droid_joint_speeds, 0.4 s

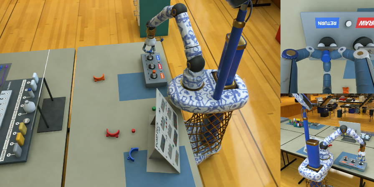R joints 74 40 15 98 -13 43 -113, 282 -437 913, 1 0 -100, 51 86 1, 16, tips 0 -19 131, 13 7 131, -13 7 131. Torso joints 579. Base. Camera 533 1178 2166, -7 -68 -73, -99 12 -1

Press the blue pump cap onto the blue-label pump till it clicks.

[-0.03, 0.02, -0.02, -0.01, -0.01, 0.02, 0.03, 0.99, 0.000, 0.000, 0.000, 0.000, 0.000, 0.000, 0.000, 0.000, 0.000, 0.000, 0.000, 0.000, 0.000]
